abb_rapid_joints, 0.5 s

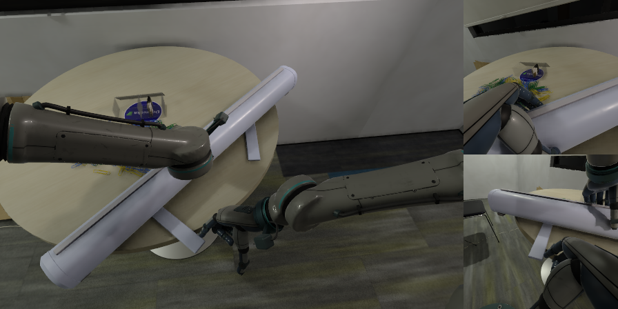R joints 120 58 41 143 -96 -24 59, 298 -6 13, -40 33 -85, 74 67 -9, 65, tips 15 -10 122, 15 103 118, 7 37 87, -9 31 78, -19 32 71. L joints 123 26 53 119 36 81 -49, 542 32 66, 32 -33 -89, -72 -69 0, 70, tips 15 -3 122, 21 -87 123, 4 -89 123, -13 -89 119, -28 -96 101. Torso joints 662. Camera 124 -9 561, 61 -7 -79, -12 -99 0
T_ROB_R: MoveAbsJ [120.0,57.7,40.9,143.2,-95.7,-24.4,59.1], vmax, fine, tool0;
T_ROB_R: g_MoveTo 64.9;
T_ROB_R: Set_thumb [14.9,-9.9,122.0];
T_ROB_R: Set_index [15.3,103.5,118.2];
T_ROB_R: Set_middle [6.5,36.5,87.3];
T_ROB_R: Set_ring [-8.7,31.3,78.4];
T_ROB_R: Set_little [-18.5,32.3,71.0];
T_ROB_L: MoveAbsJ [122.6,26.1,52.8,118.8,35.9,81.3,-49.5], vmax, fine, tool0;
T_ROB_L: g_MoveTo 69.6;
T_ROB_L: Set_thumb [14.8,-3.1,122.3];
T_ROB_L: Set_index [21.2,-86.6,122.7];
T_ROB_L: Set_middle [4.2,-88.7,123.2];
T_ROB_L: Set_ring [-12.5,-89.2,119.1];
T_ROB_L: Set_little [-27.8,-96.3,101.2];
Set_torso [661.7];

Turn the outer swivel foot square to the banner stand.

T_ROB_R: MoveAbsJ [118.7,56.4,42.0,144.0,-100.3,-24.6,64.7], vmax, fine, tool0;
T_ROB_R: g_MoveTo 63.7;
T_ROB_R: Set_thumb [14.8,-9.7,122.0];
T_ROB_R: Set_index [16.7,101.0,119.2];
T_ROB_R: Set_middle [6.4,36.6,87.9];
T_ROB_R: Set_ring [-8.7,31.2,78.0];
T_ROB_R: Set_little [-18.1,32.2,70.7];
T_ROB_L: MoveAbsJ [122.5,25.8,52.7,118.4,35.8,81.7,-49.2], vmax, fine, tool0;
T_ROB_L: g_MoveTo 54.1;
T_ROB_L: Set_thumb [18.6,-32.2,119.3];
T_ROB_L: Set_index [20.3,-70.9,122.7];
T_ROB_L: Set_middle [4.1,-82.8,122.9];
T_ROB_L: Set_ring [-12.5,-85.4,119.2];
T_ROB_L: Set_little [-27.9,-96.4,101.7];
